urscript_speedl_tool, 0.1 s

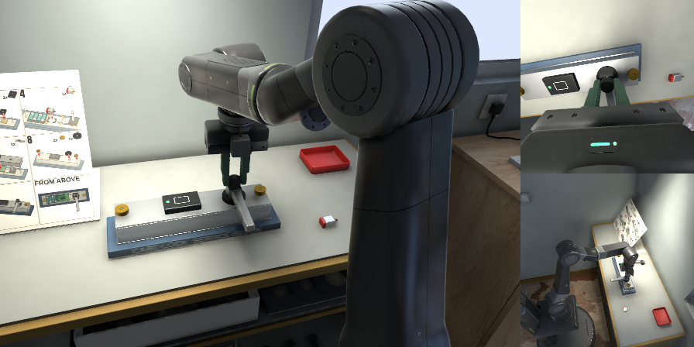R -18 467 641, 0 100 0, 97 0 24, 24. Base. Camera 587, 4 58 82, 100 -7 0

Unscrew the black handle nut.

speedl(in_tool([0.000, 0.000, 0.000, -0.03, -0.01, -2.22]), a=5)
rq_move(255)
set_base([0.000, 0.000, 0.00])
